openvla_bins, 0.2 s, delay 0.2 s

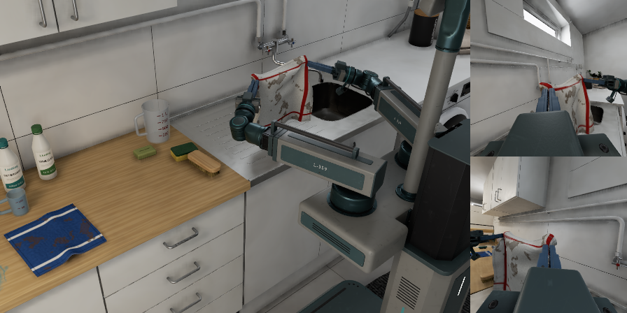R 295 -363 1927, -96 -27 -3, 12 -55 82, 2. L 72 -265 1776, 23 -72 65, 97 14 -19, 2. Camera 1073, 0 -83 -55

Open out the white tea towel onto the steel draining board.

128 142 137 128 128 128 0 128 141 137 128 128 128 4
